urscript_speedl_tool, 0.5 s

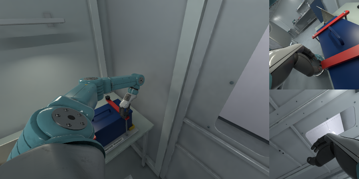R 567 434 -250, 53 85 -3, 75 -46 47, 30, tips 15 24 124, 21 69 125, 4 69 125. L -55 513 518, 0 100 0, 54 0 84, 27, tips 20 -26 124, 20 -69 125, 4 -66 125. Base. Head 57 33. Camera 1460, 0 54 84, 100 0 0

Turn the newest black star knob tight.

speedl(in_tool([0.000, 0.000, 0.000, 0.00, 0.00, 0.00]), a=5) # right
rq_move(176) # right
set_thumb([0.000, 0.000, 0.000]) # right
set_index([0.000, 0.000, 0.000]) # right
set_middle([0.000, 0.000, 0.000]) # right
speedl(in_tool([0.000, 0.000, 0.000, 0.00, 0.00, 0.00]), a=5) # left
rq_move(162) # left
set_thumb([0.006, 0.055, 0.015]) # left
set_index([-0.003, -0.045, 0.011]) # left
set_middle([0.000, -0.023, 0.005]) # left
set_base([0.000, 0.000, 0.000])
set_head([0.00, 0.00])
